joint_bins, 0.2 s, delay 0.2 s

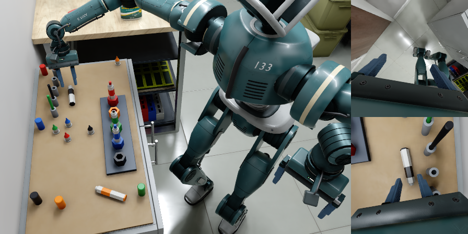R joints 79 88 -98 71 -63 69 -86, 381 -583 55, 16 29 -94, 87 -49 0, 39. L joints -2 110 23 130 -62 92 -135, 298 320 277, 0 0 -100, 0 -100 0, 110. Torso joints 376. Base. Camera 751 322 939, -48 -43 -77, -70 71 4

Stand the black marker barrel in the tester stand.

126 127 127 128 130 125 127 90 128 128 128 128 128 128 128 255 128 128 128 128
